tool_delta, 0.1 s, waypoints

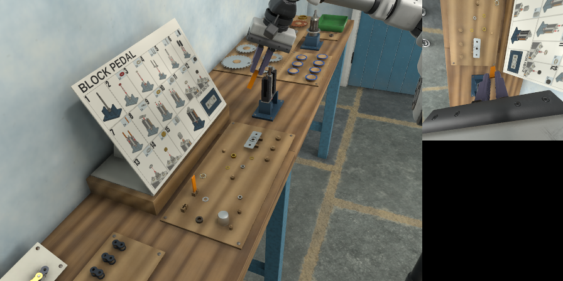R 94 431 861, -34 94 3, -94 -34 8, 12. Camera 643, -4 61 79, 100 7 0

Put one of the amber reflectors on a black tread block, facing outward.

R437471479493490524495
